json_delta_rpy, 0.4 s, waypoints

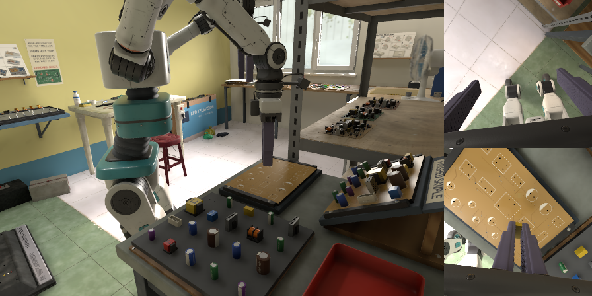R 386 -407 944, 0 0 -100, -22 -98 0, 10. L 439 39 1119, 0 0 -100, 0 -100 0, 128. Base. Camera 170 -1041 1217, 14 93 -34, 99 -16 -4

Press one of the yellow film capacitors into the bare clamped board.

{"right": {"position": {"x": 50.0, "y": 16.9, "z": -0.2}, "rotation": {"roll": 0.2, "pitch": -0.3, "yaw": -46.9}, "grip": 0.00}, "left": {"position": {"x": -0.7, "y": 1.0, "z": 0.4}}}
